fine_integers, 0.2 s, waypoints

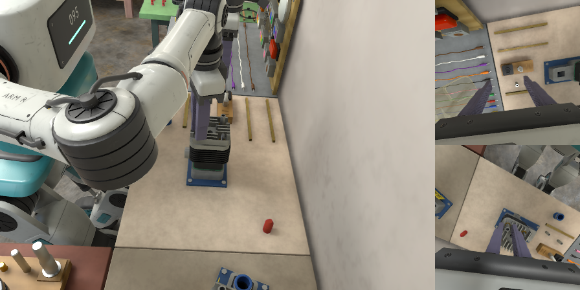R 405 -92 162, 0 0 -100, -33 94 0, 22. L 460 220 139, 0 0 -100, 0 -100 0, 86. Base. Camera 417 -621 644, 4 71 -70, 100 2 8
40517,-9204,16174,-5240,30953,-4,2224,46042,21985,13893,-31379,3,-36,8574,0,0,0

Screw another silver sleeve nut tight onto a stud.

40523,-9141,16189,-6809,30659,-75,24,46032,21981,13862,-31379,2,-34,8574,0,-2,4
